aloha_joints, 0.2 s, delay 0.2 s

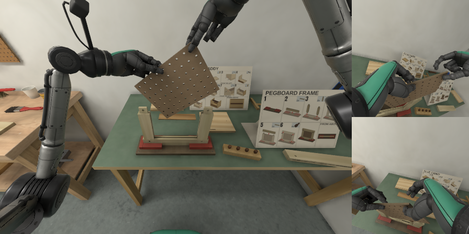R joints 88 32 -44 101 69 -95 72, 499 -44 481, 2 50 -87, 100 -7 -2, 33, tips 15 21 124, 23 69 126, 6 69 125, -10 41 64, -21 39 58. L joints 39 24 -9 120 61 -75 69, 486 51 417, 2 -92 -38, -100 -2 0, 0, tips 15 -37 124, 25 -50 126, 6 -50 125, -10 -42 56, -22 -42 51. Torso joints 342. Base. Head 0 39. Camera 103 0 557, 75 0 -66, 0 -100 0
[0.676, 0.414, -0.160, 2.099, 1.069, -1.307, 1.199, 0.00, 0.015, -0.037, 0.124, 0.025, -0.050, 0.126, 0.006, -0.050, 0.125, -0.010, -0.042, 0.056, -0.022, -0.042, 0.051, 1.538, 0.560, -0.773, 1.764, 1.196, -1.654, 1.259, 0.34, 0.015, 0.021, 0.124, 0.023, 0.069, 0.126, 0.006, 0.069, 0.125, -0.010, 0.041, 0.064, -0.021, 0.039, 0.058, 0.342, 0.000, 0.000, 0.000, 0.002, 0.680]

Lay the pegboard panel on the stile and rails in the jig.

[0.675, 0.414, -0.159, 2.100, 1.070, -1.306, 1.200, 0.00, 0.021, -0.076, 0.102, 0.017, -0.029, 0.115, 0.004, -0.031, 0.113, -0.011, -0.043, 0.056, -0.021, -0.042, 0.051, 1.544, 0.561, -0.769, 1.760, 1.201, -1.659, 1.256, 0.31, 0.015, 0.024, 0.124, 0.024, 0.068, 0.125, 0.007, 0.069, 0.125, -0.010, 0.040, 0.065, -0.021, 0.039, 0.059, 0.342, 0.000, 0.000, 0.000, 0.003, 0.680]
